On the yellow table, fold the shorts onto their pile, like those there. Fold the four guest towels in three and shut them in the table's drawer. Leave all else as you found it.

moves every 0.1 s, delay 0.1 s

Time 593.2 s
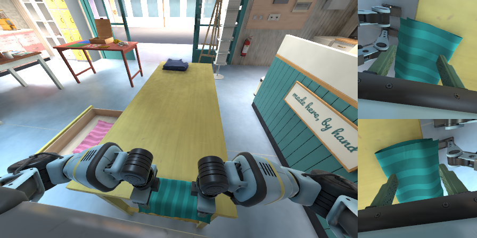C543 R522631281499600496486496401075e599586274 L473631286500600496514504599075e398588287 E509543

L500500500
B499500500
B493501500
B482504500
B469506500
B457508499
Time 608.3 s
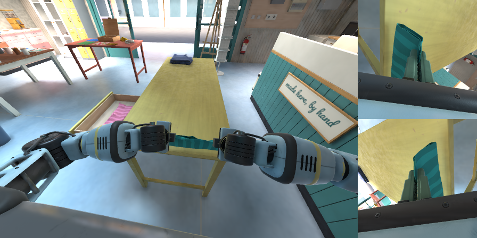C543 R547606331509576564489565425003e615566273 L488606339509576564511435575003e407577300 E509543

hold
hold
hold
hold
hold
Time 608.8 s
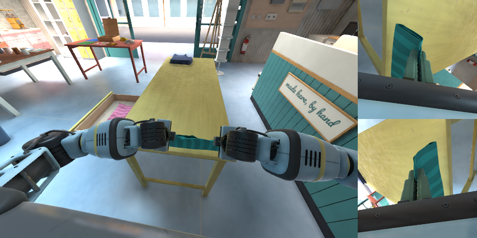C543 R547605330509577563489564424003e615564273 L488605339509577563511436576003e408577300 E509543

hold
hold
hold
hold
hold
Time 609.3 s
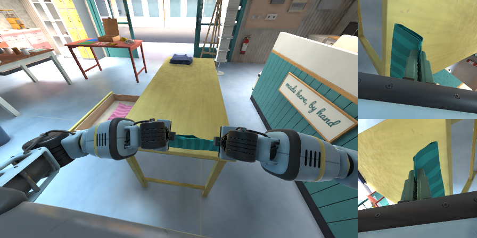C543 R547605330509577563489564424003e615564273 L488606339509577563511436576003e408577300 E509543

hold
hold
hold
hold
hold
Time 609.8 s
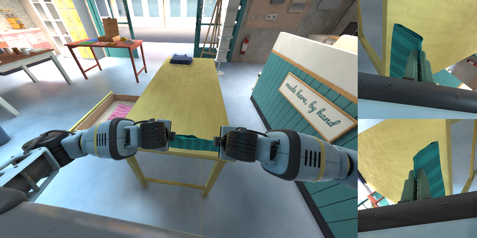C543 R547605330509577563489564424003e615564273 L488606339509577563511436576003e408577300 E509543

hold
hold
hold
hold
hold
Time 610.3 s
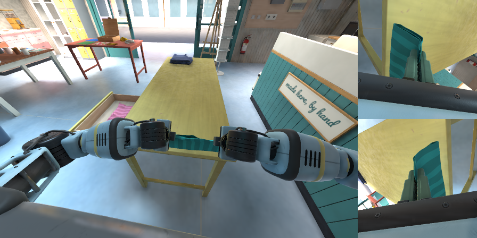C543 R547605330509577563489564424003e615564273 L488606339509577563511436576003e408577300 E509543

hold
hold
B500502499
B499504499
B499506498
R499500500 L499499500 B499508497
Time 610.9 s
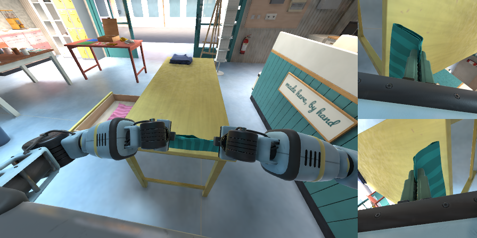C543 R547605330509577563489564424003e615564273 L488606339509577563511436576003e407577300 E508543

B499509496
B499511496
B499512496
B498514495
B498516494
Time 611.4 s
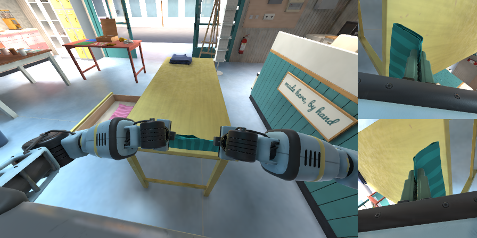C543 R546606331509577563489564424003e614564273 L488605339509577563511436576003e407577300 E509543

B498518493
B497519493
B497520492
B497522492
B497524491
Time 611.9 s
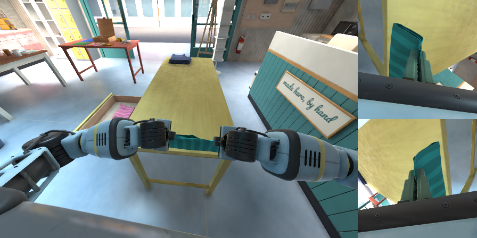C542 R547605331509577563489564424003e614564273 L488605339509577563511436576003e406577300 E509543

B497525491
B497527490
B497528490
B496529489
B496530489
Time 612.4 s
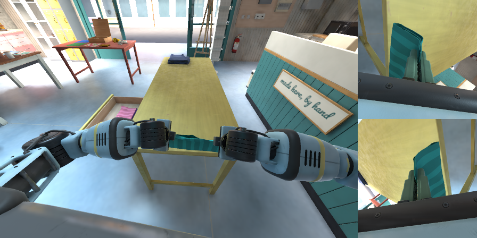C543 R546605331509577563489564424003e614564273 L488605339509577563511436576003e406577300 E509543

B496531488
B496532488
B496533488
B496535487
B496536486
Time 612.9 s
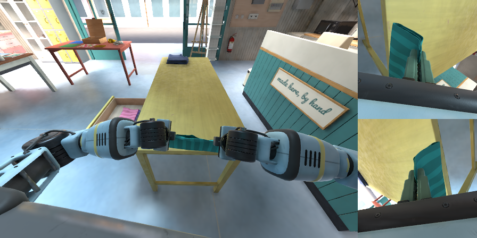C543 R546605331509577563489564424003e613564273 L488605339509577563511436576003e406577300 E509543

B496537486
B496537487
B495537486
B495538485
B495538486
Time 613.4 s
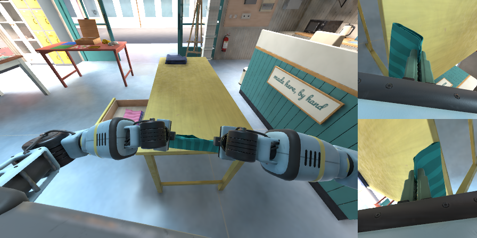C543 R546606331509577563489564424003e613564272 L488605339509577563511436576003e406577300 E509543

B495539486
B496540485
B496541485
B495541485
B495540485
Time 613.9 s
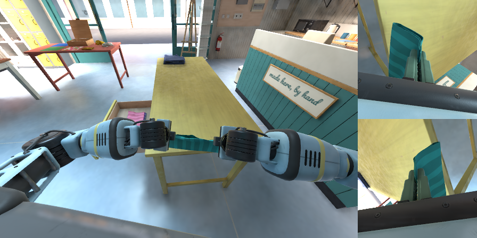C543 R547606331509577563489564424003e613564272 L488605339509577563511436576003e406577300 E509543

B495540485
B495540485
B495541485
B495540485
B495540485
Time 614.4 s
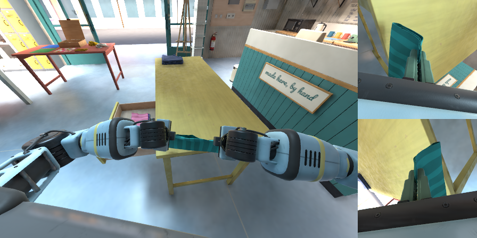C543 R547605331509577563489564424003e613564273 L488605339509577563511436576003e406577300 E509543

B496540485
B496539485
B495539485
B495538486
B496537486
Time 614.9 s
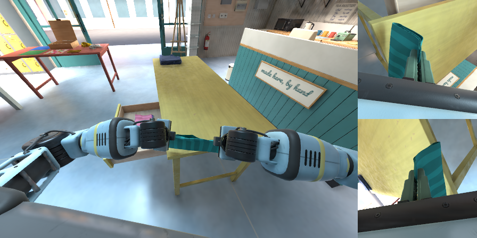C543 R547606330509577563489564424003e613564273 L488605339509577563511436576003e406577300 E509543

B496537487
B495536487
B495535487
B496534487
B496533487
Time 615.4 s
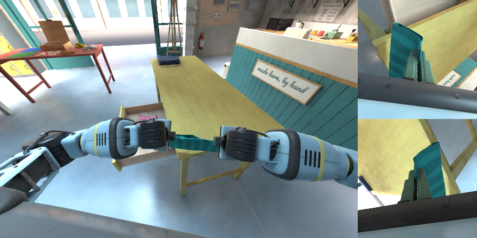C542 R547605331509577563489564424003e614564273 L488605339509577563511436576003e406577300 E509543

B496532488
B497531489
B497530489
B496529489
B496527490
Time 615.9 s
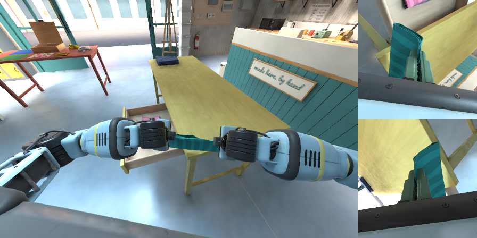C543 R547605331509577563489564424003e614564273 L488605339509577563511436576003e406577300 E509543

B497526490
B497525491
B497523491
B497521492
B498520493
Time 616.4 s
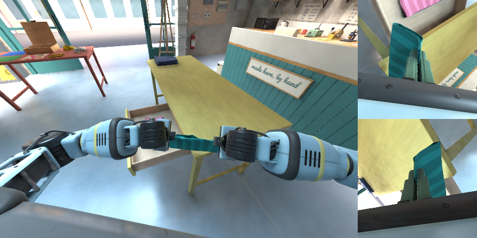C543 R547605330509577563489564424003e614564273 L488605339509577563511436576003e407577300 E509543

B498519493
B498517493
B498515494
B498514495
B498512496
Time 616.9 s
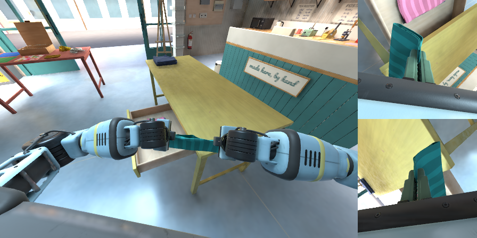C543 R547605331509577563489564424003e614564273 L488605339509577563511436576003e407577300 E509543

B499510496
B499508497
B499507498
B499505498
B500503499
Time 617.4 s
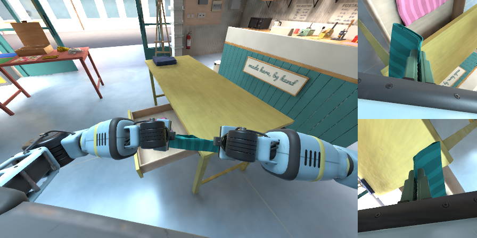C543 R547605331509577563489564424003e615564273 L488605339509577563511436576003e407577300 E509543

hold
B500501499
B499503497
B499507494
B499510491
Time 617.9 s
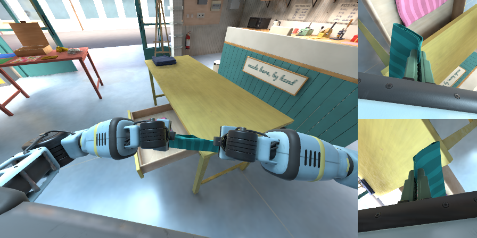C543 R546606331509577563489564424003e614564273 L488605339509577563511436576003e407577300 E508543

B499512489
B498514487
B498517485
B498520482
B498522480
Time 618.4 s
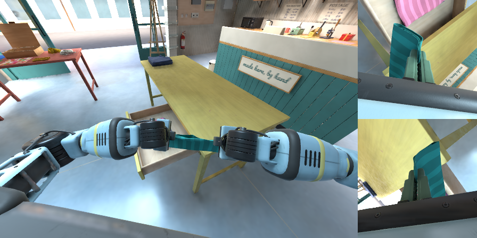C542 R546605331509577563489564424003e614564273 L488605339509577563511436576003e407577301 E508543

B498524478
B498526476
B497528474
B497530472
B497532470
